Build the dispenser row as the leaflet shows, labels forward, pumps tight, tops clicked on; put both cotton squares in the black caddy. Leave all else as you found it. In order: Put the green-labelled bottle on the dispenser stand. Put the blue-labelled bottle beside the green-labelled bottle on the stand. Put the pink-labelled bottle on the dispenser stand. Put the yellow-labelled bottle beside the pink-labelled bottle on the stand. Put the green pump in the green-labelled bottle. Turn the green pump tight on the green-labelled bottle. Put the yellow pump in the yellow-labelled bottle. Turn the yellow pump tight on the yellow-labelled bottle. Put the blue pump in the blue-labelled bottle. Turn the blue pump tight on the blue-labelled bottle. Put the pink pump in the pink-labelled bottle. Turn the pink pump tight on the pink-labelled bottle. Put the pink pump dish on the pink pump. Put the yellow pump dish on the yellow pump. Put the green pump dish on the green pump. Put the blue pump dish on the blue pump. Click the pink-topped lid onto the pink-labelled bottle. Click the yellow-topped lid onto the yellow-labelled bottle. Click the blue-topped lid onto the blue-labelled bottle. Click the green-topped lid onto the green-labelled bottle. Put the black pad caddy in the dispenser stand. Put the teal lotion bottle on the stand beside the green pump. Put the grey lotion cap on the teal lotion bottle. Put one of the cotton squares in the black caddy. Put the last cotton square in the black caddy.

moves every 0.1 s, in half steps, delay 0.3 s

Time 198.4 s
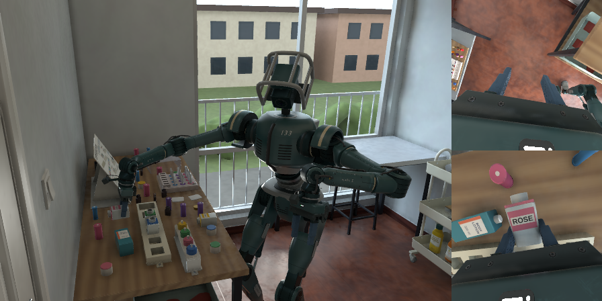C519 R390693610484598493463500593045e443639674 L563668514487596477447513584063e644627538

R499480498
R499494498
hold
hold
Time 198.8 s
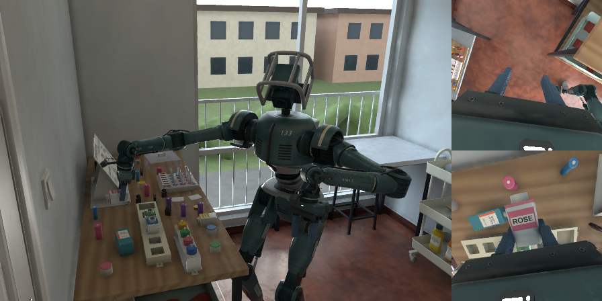C519 R390676610484598494463500593045e442633674 L563668514487596477447513584063e644627538

B500499496
B499498484
B498497468
B497495453
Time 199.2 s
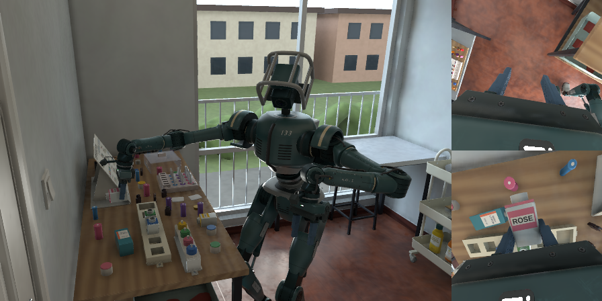C519 R390676609484598494463500593045e442633674 L563668514487596477447513584063e644627538

B496494441
B495493434
B495493433
B496493434
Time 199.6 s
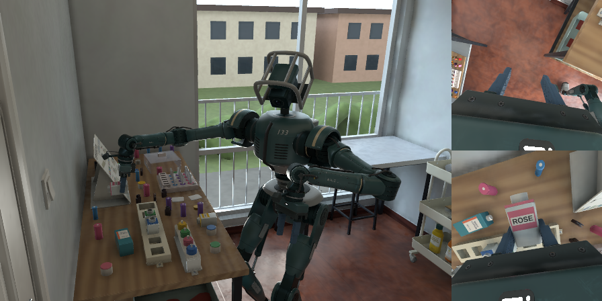C519 R386676631483598496473500596045e444633686 L547668518485597479457513589063e633627534

R500500500 B497494441
B497495452
B498497468
B499499484
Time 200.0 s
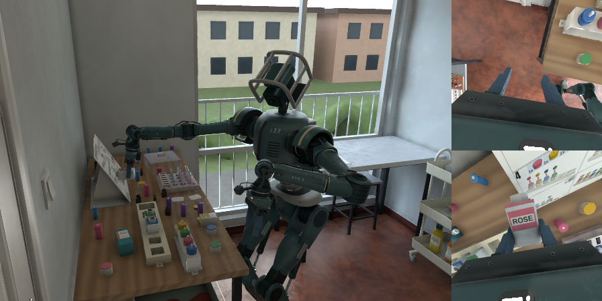C519 R384676673483598499493500600045e452633714 L520668529481597482475513596063e607627527

B500499491
B500498482
B499496465
B499494450
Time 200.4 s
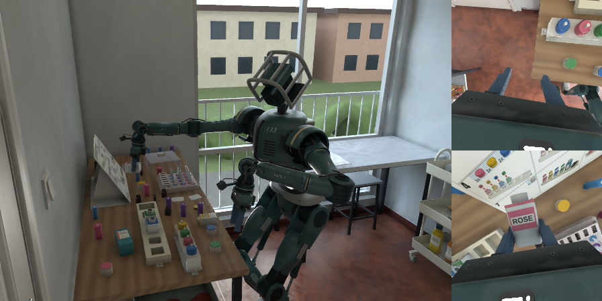C519 R386676689483598500501500600045e459633728 L509668535480597484483513598063e593627526

B499492439
B499492434
B499492432
B499492434
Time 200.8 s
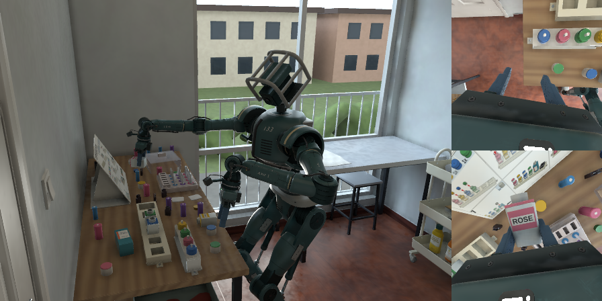C519 R391676712483598502513500599045e465633740 L495668544478596486495513599063e580627525

B499493442
B499494454
B499496470
B500498485
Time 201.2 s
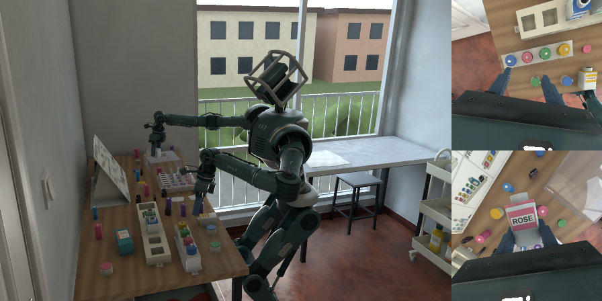C519 R404676751484598506533500594045e483633763 L472668565475597491515513598063e552627529

hold
hold
hold
hold
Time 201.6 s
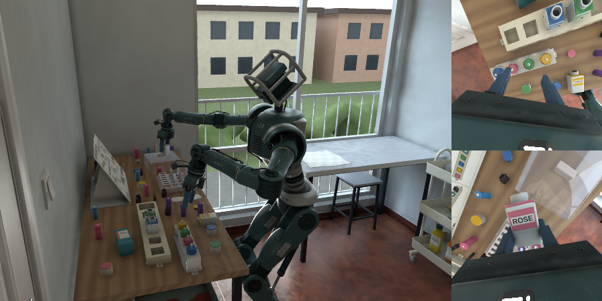C519 R411676765484598507540500592045e493633773 L464668575475597493523513596063e538627534

hold
hold
R507498481497490499500 L496494519506488498504
R515496457492478498500 L491488541514474496500
R524494430487466499500 L483478573526454493500
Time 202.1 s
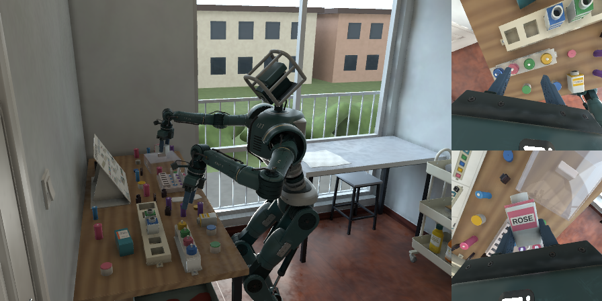C519 R411676764484598507540500592045e493633772 L464668574475596493523513597063e538627534

R533492407483454499500 L479470600535436487500
R539492391478446502500 L476466613537426483500
R542490380476440506500 L475464619536422479500
R542488380477440508500 L475462619534422475500e418498561
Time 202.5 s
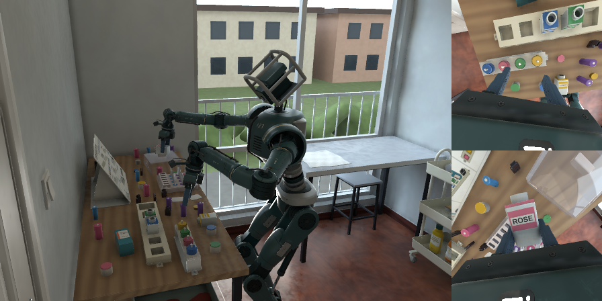C519 R414675755484599499526505597045e494634774 L462666583478598499503502600067e531628536

R541486383476442511500 L475462619532422472500
R542486380477442515500 L474464614530424469500
R542486377474442519500 L476464611527428468500
R542486377474444522500 L477464608525430465500
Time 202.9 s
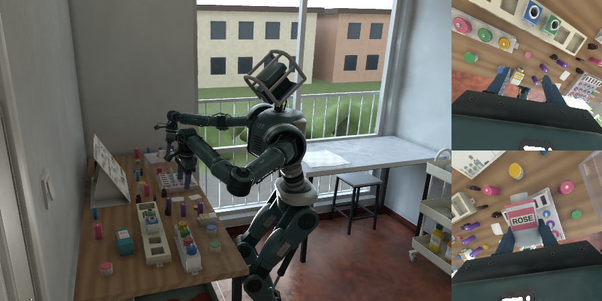C519 R422673731485596477483520597045e497637775 L457658608489598516448481583067e512630548

R542484377474444526500 L477466608522432464500
R541486383474448529500 L481474584516448470500
R540484386475452531500 L488480558511466481500
R539484384475456535500 L494490528506484491500
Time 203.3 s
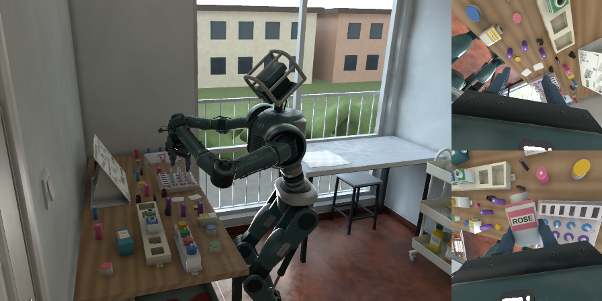C519 R431670705487588454442531575045e497641773 L452650633500594533409487538067e498629564

R542484380475454538500 L498496511
R540484388475458538500
R536484401476464537500
R529488424482474528500
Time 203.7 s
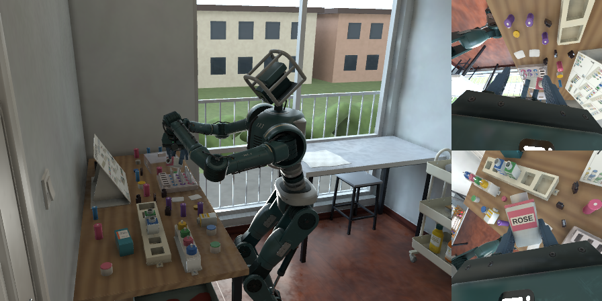C519 R439667683489577437415526547045e495648768 L449645646504591542401500512067e492628573

R520492449489484519500
R510496475492492510500
hold
hold
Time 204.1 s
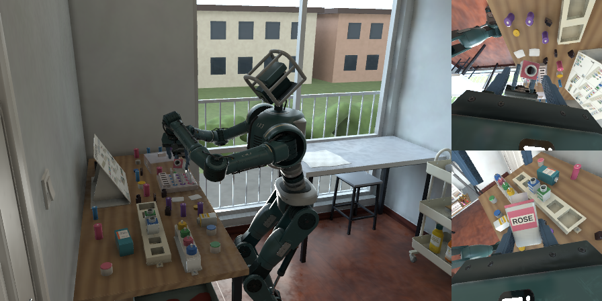C519 R448664658491560421401504514045e493655760 L448645647504591542401500511067e492628573

R498500501
hold
L499506503
L502512506
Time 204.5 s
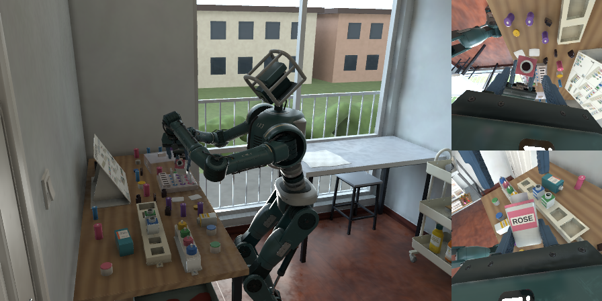C519 R449663655491557418401500511045e493656759 L448645647504591542401500511067e492628573

L503522512
L504532517502502499500
L503536519
L502536518e501512502
L504534517
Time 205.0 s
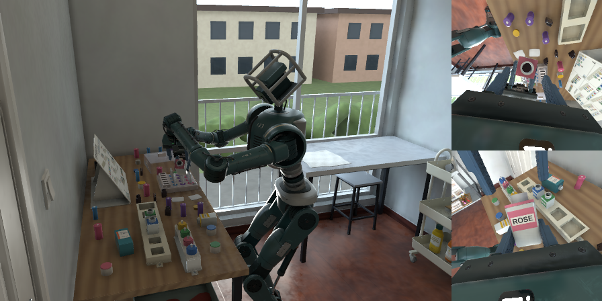C519 R449663655491557419401500511045e493656759 L449648648504591542401500511067e492629574

L503532515
L500524512
L500514507
hold
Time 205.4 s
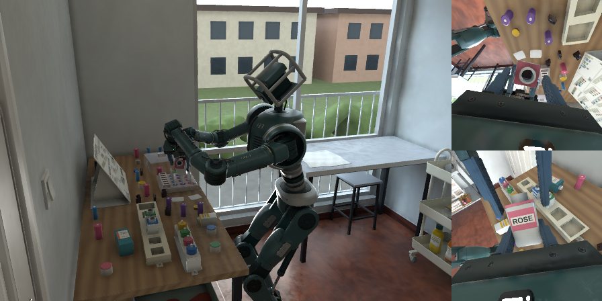C519 R449663655491557419401500511045e493656759 L449656652505590543401500512067e492633574

L500502500
hold
L500500500
L500500500500500500464
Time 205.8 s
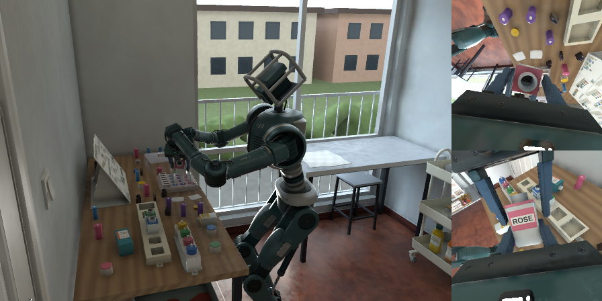C519 R449663655491557419401500511045e493656759 L450659654505590543401500512067e492634575

hold
hold
hold
hold
hold
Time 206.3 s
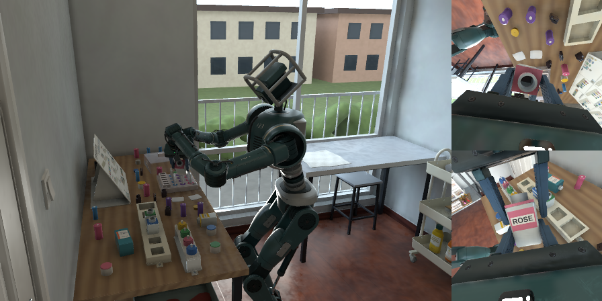C519 R449663655491557419401500511045e493656759 L450659654505590543401500512053e492635575

hold
hold
R502500499500500500517
hold
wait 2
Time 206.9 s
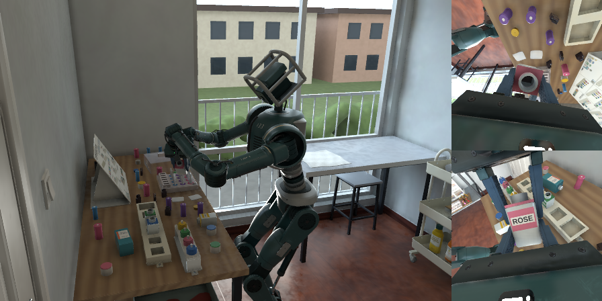C519 R449663655491557419401500511045e493656759 L450659654505590543401500512045e492635575

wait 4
R501494509
R501486521
R502478532
R506472542
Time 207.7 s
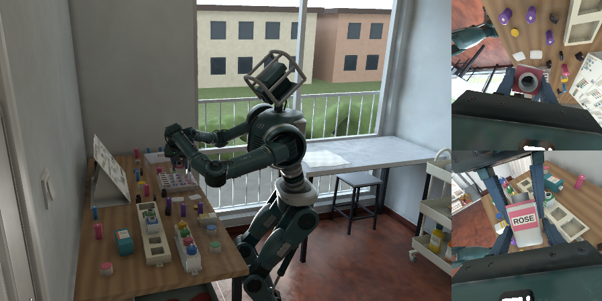C519 R449663655491557419401500511062e493656759 L450659654505590543401500512045e492635575

R505468549 L499500491499502503500
R505470552503502498500 L496500476497506507500
R503480563512508492500 L492500448493512512500
R502496577521516484500 L488500419489520517500
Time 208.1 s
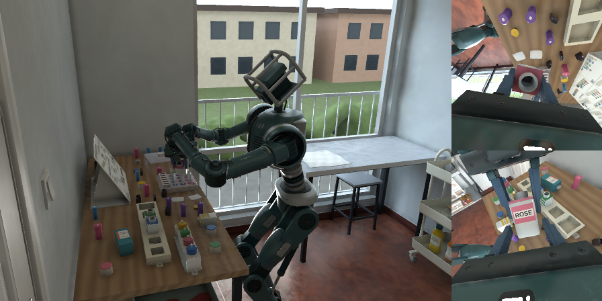C519 R450659661491557419401500511062e495654764 L450659654505590543401500512045e492635575

R500512588529528479500 L485500396485526521500
R495524596536536474500 L483502382482532524500
R497528598537538476500 L482502376480534525500
R495526596536540479500 L482502376479534523500
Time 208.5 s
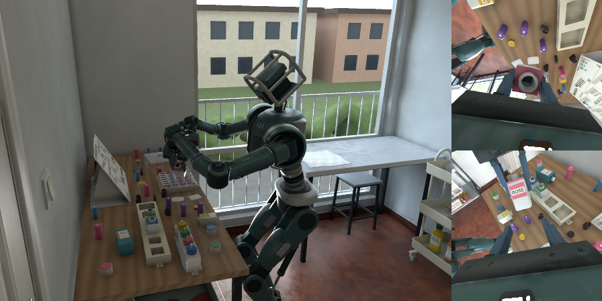C519 R451655676490564424402505518062e499648772 L448660643501592538403493521045e495634569

R496526593534542483500 L483500382480532520500e539480451
R494524594535544487500 L483500385479532519500
R495526599534546490500 L482506383479532519500
R496524600533548493500 L482514383478534517500
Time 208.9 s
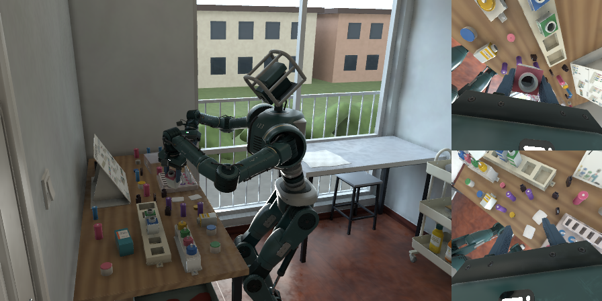C519 R450660697484584448413512547062e503640780 L444660616492596526414480546045e503631557

R498524599534548497500 L484532394478534517500
R496520593532544501500 L485552407475532516500
R497514569523532502500 L485570414474532515500
R498508542513520501500 L485582414474534515500
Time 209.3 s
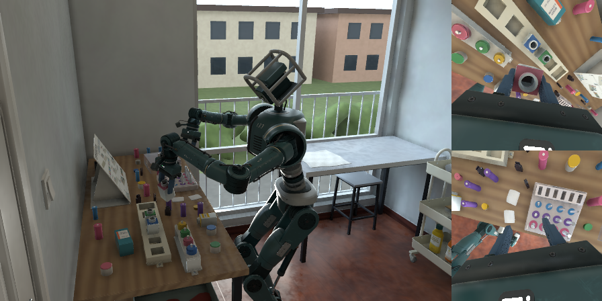C519 R449665718478595477435503576062e508635785 L440661591483598513431479569045e512629548

R499504517507510500500 L486586416473532513500e533512481
L488580422473530510500
R500500500 L490560440479524509500
L495540463487516506500
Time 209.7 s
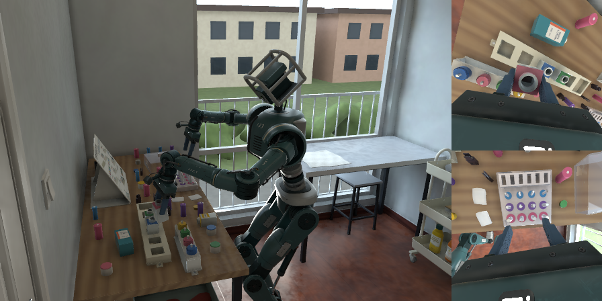C519 R448668733474597499456489589062e511633787 L437673574475597502450486585045e520632543

L497522481
L498510494
hold
hold
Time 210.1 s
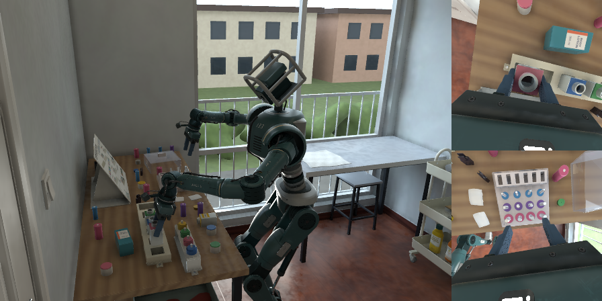C519 R448668734474597502458487590062e511633787 L435689558467594491470499595045e525634540

L501500502
hold
hold
hold
L500502500497500499500
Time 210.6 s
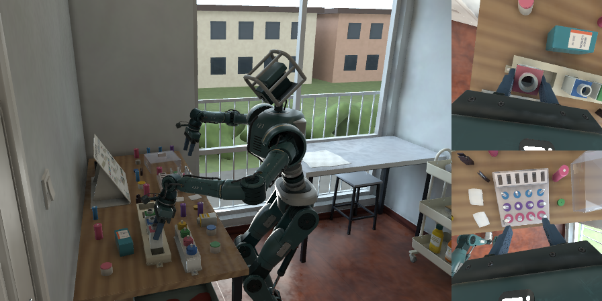C519 R448668734474597502458487590062e511633787 L435691557467594490470499596045e525635540

L502506499
L504510502500502500500
L507512500500502500500
L504516500
L502520499499500498500
L500526500
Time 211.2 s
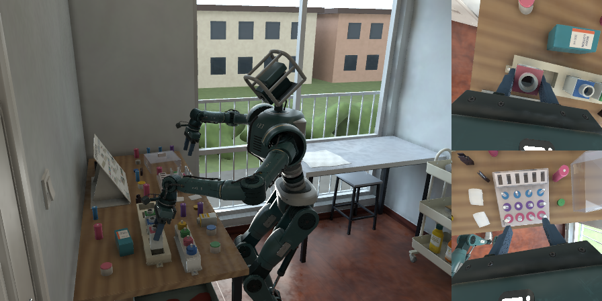C519 R448668734474597502458487590062e511633787 L435692557467594490471500596045e525635540

L500528500
L502530499
L500528500
L500524500
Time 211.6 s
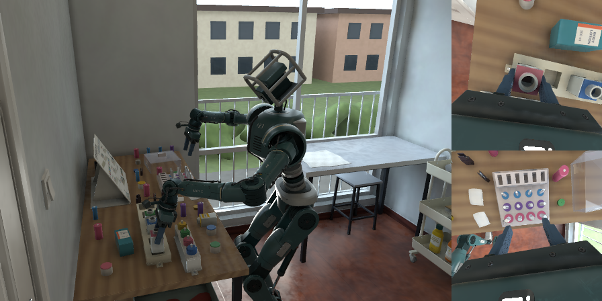C519 R448668734474597502458487590062e511633787 L436696557468594489471501596045e525637541

L500516500
L500508500
hold
hold
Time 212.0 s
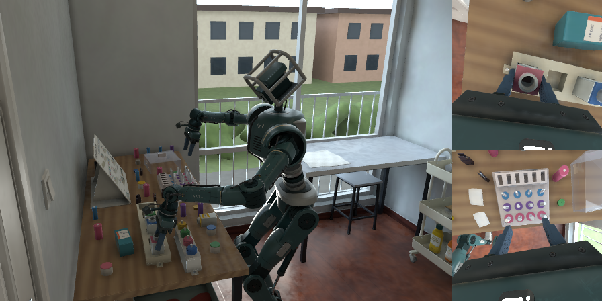C519 R448668734474597502458487590062e511633787 L436702557468594489471501596045e525639542

L500502500500500500510
L500502500500500500509
hold
hold
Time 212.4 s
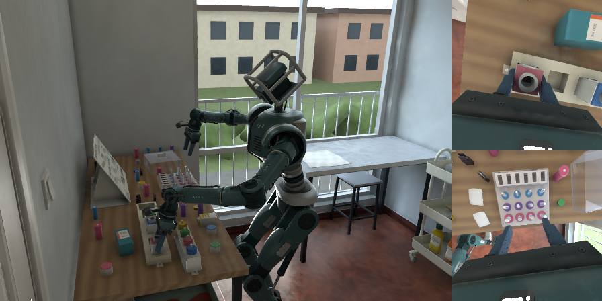C519 R448668734474597502458487590062e511633787 L436703557468594489471501596047e525639542

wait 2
R505504485500502500506 L500492500
R512508466 L500480500
R524516437499502498500 L500464500
R533524412496504498500 L503452501500502500500
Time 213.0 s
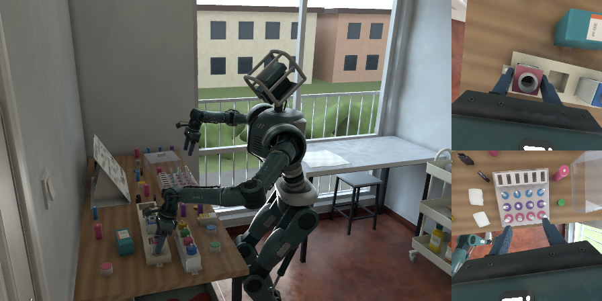C519 R448668734474597502458487590062e511633787 L436704557468594489471501596054e525639542

R537526400496506498500 L510444505499506498500
R538526397496506498500 L519442511496510498500
R537528392496506498500 L536442522495518496500
R539528391495504496500e442516428 L554446532493526493500
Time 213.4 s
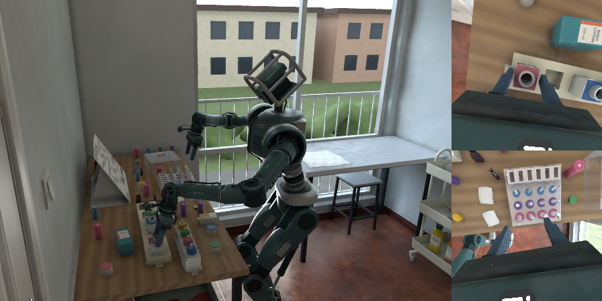C519 R453672721475597501460488591068e505637782 L436697557468594490472501596054e526637541

R540528393497504495500e443506427 L567444540492536491500
R538526397496506498500e446500423 L574442545491540489500
R536526398496506498500e449494421 L575442546492540488500
R536524398496504498500e455496415 L572446544493538490500
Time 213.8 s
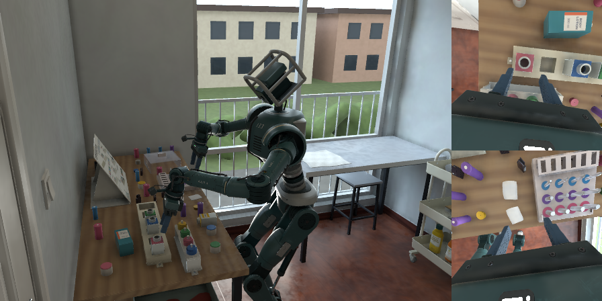C519 R461678698477597500464492593068e493644768 L444684562469595490485506599054e530632537

R539526394496504498500e464512404 L554460532495528492500
R541528390495506496500e470510395 L535476520497518495500
R540528393497506495500e476500397 L517490511
R538526397498504497500e487508399
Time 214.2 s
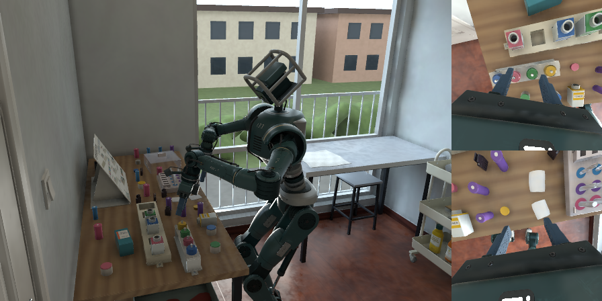C519 R469683676479598499467494594068e482644750 L460672572473596492514512598054e537627534

R539526394496504498500e499518396
R539528391496506498500
R536526398496506498500
R533522407496504498500 L500500500
